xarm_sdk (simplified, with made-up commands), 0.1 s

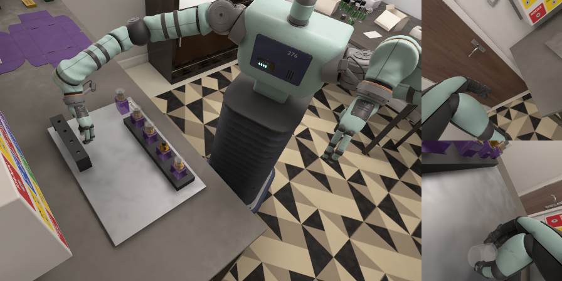R 572 -442 47, 25 -9 -96, 35 94 0, 25, tips 13 19 104, 20 57 105, 5 56 105. L 414 227 354, 0 0 -100, -100 0 0, 81, tips 13 10 103, 18 -89 104, 3 -90 105. Base. Camera 905 119 784, -60 -22 -77, -49 86 14
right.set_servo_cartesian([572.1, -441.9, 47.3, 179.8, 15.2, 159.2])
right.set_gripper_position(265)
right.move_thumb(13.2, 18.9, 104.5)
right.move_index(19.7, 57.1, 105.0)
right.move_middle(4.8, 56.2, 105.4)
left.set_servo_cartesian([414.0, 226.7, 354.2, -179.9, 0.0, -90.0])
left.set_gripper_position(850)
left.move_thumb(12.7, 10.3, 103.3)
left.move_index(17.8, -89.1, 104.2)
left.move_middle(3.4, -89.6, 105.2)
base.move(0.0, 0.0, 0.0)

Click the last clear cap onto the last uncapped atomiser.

right.set_servo_cartesian([566.5, -429.4, 65.4, 179.8, 15.3, 159.2])
right.set_gripper_position(112)
right.move_thumb(13.2, 29.9, 102.4)
right.move_index(18.9, 51.9, 103.7)
right.move_middle(4.7, 49.9, 103.0)
left.set_servo_cartesian([413.8, 226.8, 354.3, -179.9, 0.0, -90.0])
base.move(0.2, 0.1, 0.0)
